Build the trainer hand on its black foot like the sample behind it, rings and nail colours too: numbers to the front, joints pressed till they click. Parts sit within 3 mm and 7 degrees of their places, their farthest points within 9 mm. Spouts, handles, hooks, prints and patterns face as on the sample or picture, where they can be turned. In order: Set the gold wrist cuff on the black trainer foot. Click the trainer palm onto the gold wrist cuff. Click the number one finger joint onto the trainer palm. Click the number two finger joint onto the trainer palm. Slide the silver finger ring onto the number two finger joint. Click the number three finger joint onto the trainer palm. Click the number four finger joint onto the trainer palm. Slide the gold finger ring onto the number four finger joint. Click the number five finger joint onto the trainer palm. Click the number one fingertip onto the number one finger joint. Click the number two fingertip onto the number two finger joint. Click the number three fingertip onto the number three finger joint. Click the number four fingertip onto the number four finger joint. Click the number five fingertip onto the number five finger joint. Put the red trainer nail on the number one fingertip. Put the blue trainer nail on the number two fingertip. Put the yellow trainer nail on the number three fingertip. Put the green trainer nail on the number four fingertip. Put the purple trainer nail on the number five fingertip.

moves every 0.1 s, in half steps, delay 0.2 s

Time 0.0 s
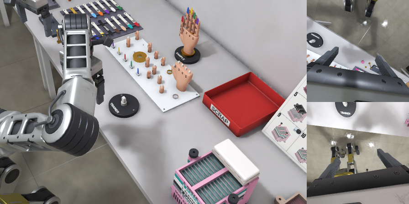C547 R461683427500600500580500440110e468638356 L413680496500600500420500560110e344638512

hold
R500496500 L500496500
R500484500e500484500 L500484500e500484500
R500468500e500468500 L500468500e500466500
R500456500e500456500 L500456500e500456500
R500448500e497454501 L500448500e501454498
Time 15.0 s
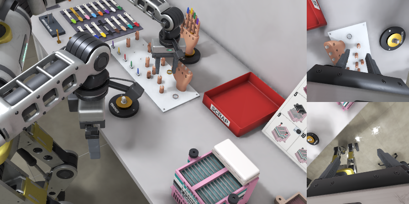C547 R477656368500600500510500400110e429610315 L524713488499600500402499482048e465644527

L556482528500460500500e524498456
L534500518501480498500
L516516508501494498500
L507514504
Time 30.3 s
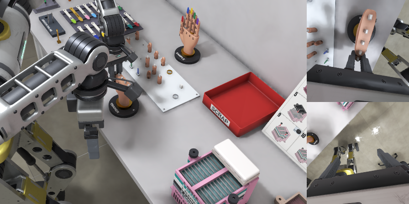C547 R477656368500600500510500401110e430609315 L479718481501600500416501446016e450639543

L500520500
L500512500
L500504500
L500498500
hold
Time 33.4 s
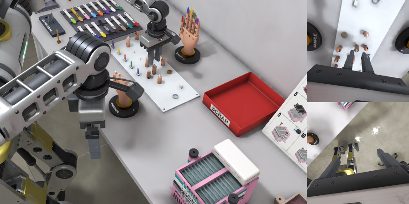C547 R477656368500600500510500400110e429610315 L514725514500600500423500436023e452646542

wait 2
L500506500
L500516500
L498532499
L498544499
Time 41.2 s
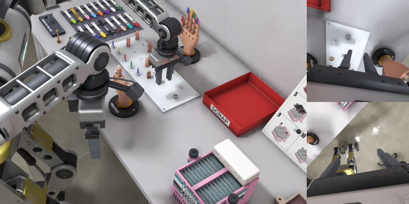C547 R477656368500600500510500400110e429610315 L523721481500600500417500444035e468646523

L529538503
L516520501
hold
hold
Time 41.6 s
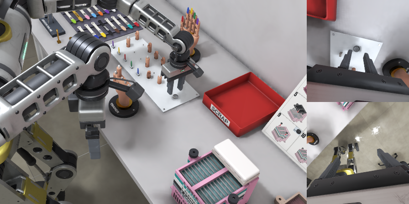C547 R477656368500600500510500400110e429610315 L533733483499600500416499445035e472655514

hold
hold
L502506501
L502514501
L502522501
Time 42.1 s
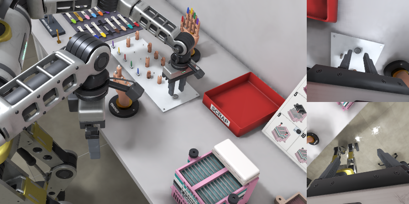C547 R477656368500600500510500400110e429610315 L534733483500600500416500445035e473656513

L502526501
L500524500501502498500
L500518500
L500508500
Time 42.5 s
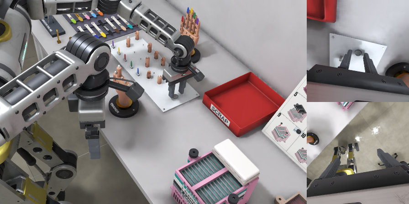C547 R477656368500600500510500400110e429610315 L534737483500600500416500445035e473658512

hold
L500500500500498500482
hold
hold
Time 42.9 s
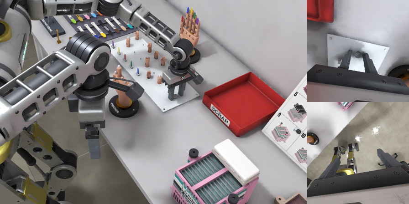C547 R477656368500600500510500400110e429610315 L534740483500600500416500446035e473659512

hold
L500498500
L500488500
L496474499
L481454497
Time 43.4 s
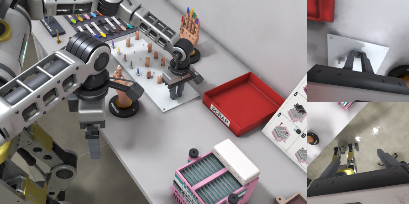C547 R477656368500600500510500400110e429610315 L534739483500600500416500445021e473659512

L462438496e484446542
L442426493
L429422491499500502500
L425420491
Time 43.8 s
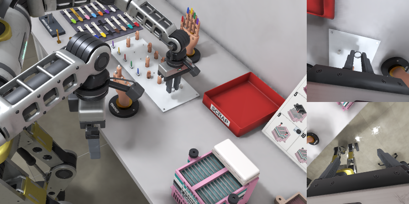C547 R477656368500600500510500401110e430609315 L528728482501600500416501445021e471652517

L425418491
L423418489
L420422490
L414432488e457456532
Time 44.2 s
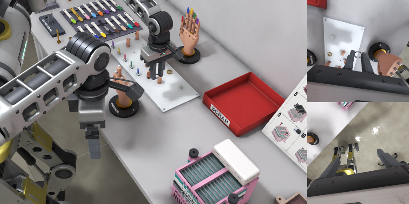C547 R477656368500600500510500400110e430609315 L512711480501600500416501445021e463640529

L408444487
L408460487
L418476489
L441490492
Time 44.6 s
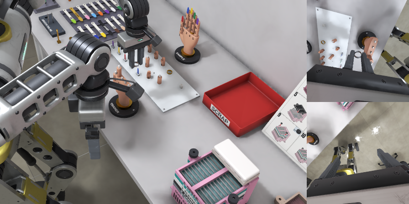C547 R477656368500600500510500400110e429610315 L491697477501600500416501445021e452630537

L463496494
L483498496
hold
hold
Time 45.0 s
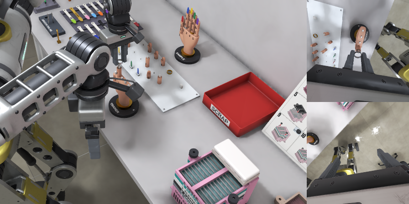C547 R477656368500600500510500400110e429610315 L482695476500600500416500445021e450629540

hold
L500510500
L500520500
L500524500
L500526500
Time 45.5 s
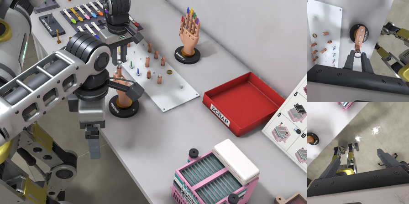C547 R477656368500600500510500400110e429610315 L482696476500600500416500445021e450630540

L500528500
L502530501e506508499
L500534500e507508497
L500538500
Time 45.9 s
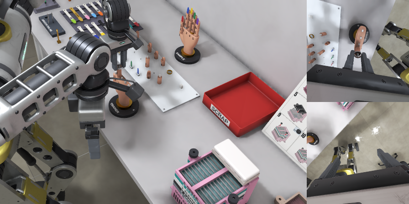C547 R477656368500600500510500400110e429610315 L482702476500600500416500445021e451632540

L500532500
L500522500
L500510500
hold
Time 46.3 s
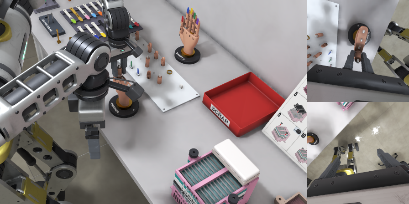C547 R477656368500600500510500400110e429610315 L482709476500600500416500445021e453635539

hold
L500502500500502500514
hold
L500500500500500500500
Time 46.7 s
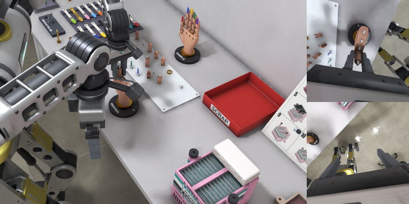C547 R477656368500600500510500400110e429610315 L482710476500600500416500445023e453635539

hold
L500494500
L500484500
L500464500
L500440500
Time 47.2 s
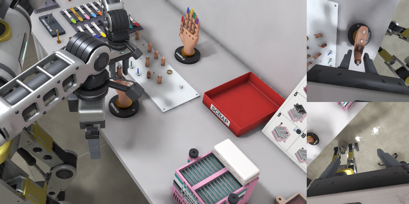C547 R477656368500600500510500400110e429610315 L482710476500600500416500446035e453635539

L507430514
L519430539
L533454565e462490525
L541490583
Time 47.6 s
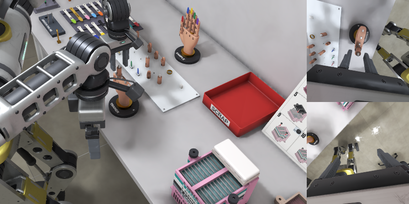C547 R477656368500600500510500400110e429610315 L483699477500600500416500446035e450631540

L543526587
L541550583
L539564579500500500497
L538568576
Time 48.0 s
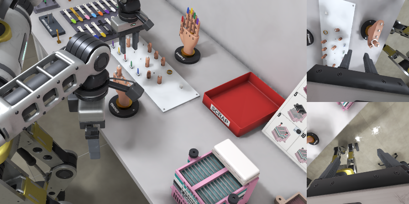C547 R477656368500600500510500400110e429610315 L491695493500600499416500446035e442633546

L539568574
L538568573
L536562569e508518498
L531556562501500498500e509514497
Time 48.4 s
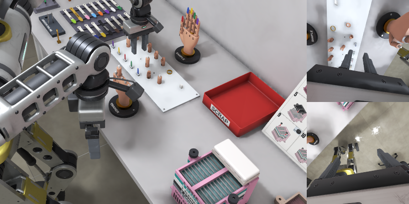C547 R477656368500600500510500400110e429610315 L499709510500600499416499446032e441640549

L524542547e509516497
L516528530
L509514516
hold
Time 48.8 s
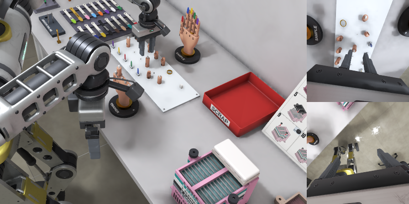C547 R477656368500600500510500400110e429610315 L506721523500600499416500446032e442644549

L502500501
hold
L500500500
L500504500
L500512500
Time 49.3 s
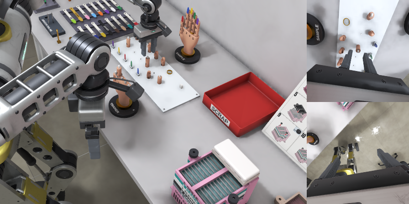C547 R477656368500600500510500400110e429610315 L507723525500600500416500446032e443645548

L500526500
L497542501500502500500
L499550502
L500548500
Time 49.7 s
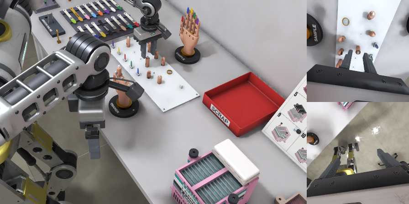C547 R477656368500600500510500400110e429610315 L507727525500600500416500446032e443646548

L501540498
L500528500
L500516500
hold
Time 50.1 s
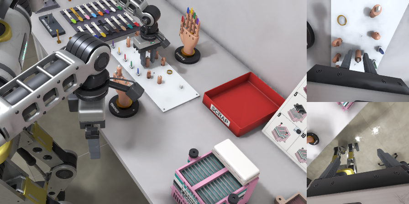C547 R477656368500600500510500400110e429610315 L507737525500600500415500447032e445651547

L500502500
L500500500500500500468
hold
hold
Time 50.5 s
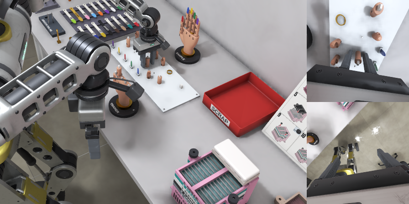C547 R477656368500600500510500400110e429610315 L507738525500600500415500447032e446651547

hold
L500498500
L500490500
L498478499
L493460486
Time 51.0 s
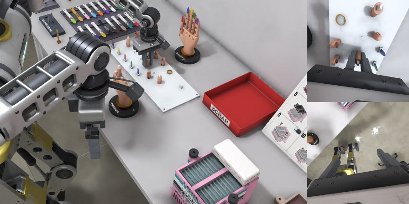C547 R477656368500600500510500400110e429610315 L507738525500600500415500447016e446651547

L486448467
L479442445
L472440431
L469438424e504466493
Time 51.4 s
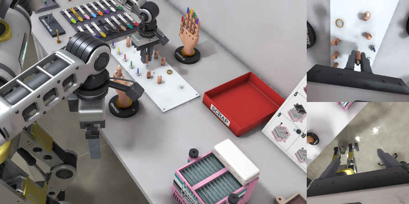C547 R477656368500600500510500400110e429610315 L505729520501600500415500447016e444648548

L468438421
L467440420
L467440420500498500500
L468440421
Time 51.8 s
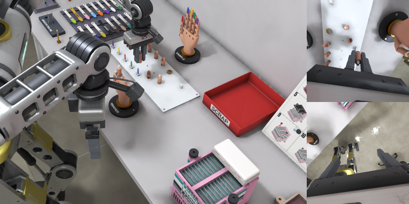C547 R477656368500600500510500400110e429610315 L498715504501600500415501447016e444642547

L468438421
L468438421499500502500
L470442422e525458466
L472450431
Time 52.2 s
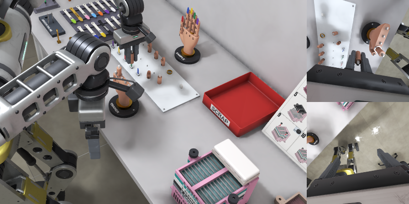C547 R477656368500600500510500400110e429610315 L491702487501600500416501446016e447635544

L477462441
L484488463
L492508483
L499512494
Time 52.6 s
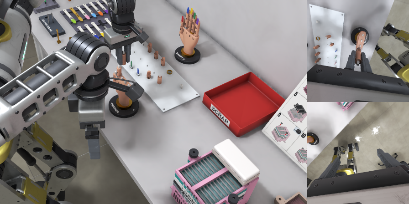C547 R477656368500600500510500400110e429610315 L486693473501600500416501446016e452628537

hold
hold
hold
L502512501
L502524501
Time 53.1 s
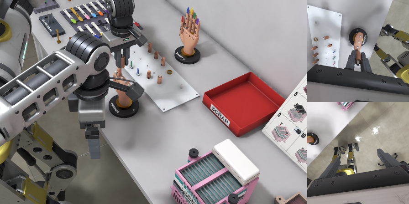C547 R477656368500600500510500400110e429610315 L485694472500600500416500446016e453628536

L500542500
L500552500
L500548500
L500536500
